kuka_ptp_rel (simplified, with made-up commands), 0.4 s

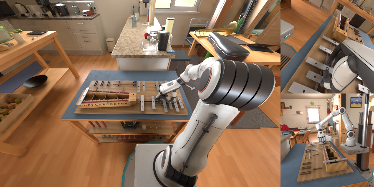R joints 21 14 110 5 95 -147, 458 -33 754, -16 2 -99, 5 100 1, 11, tips 24 44 154, 25 90 156, 9 62 105, -14 57 94, -30 56 84. Torso joints 284. Base. Head 0 48. Camera 20 156 1349, 67 0 -74, 0 -100 0

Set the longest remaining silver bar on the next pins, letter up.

PTP_REL {A1 -0.01, A2 0.23, A3 0.24, A4 0.27, A5 -0.52, A6 -0.03}
GRIP(6.2)
SET_thumb({thumb_x -0.1, thumb_y 3.4, thumb_z 0.0})
SET_index({index_x 0.0, index_y -3.3, index_z 0.1})
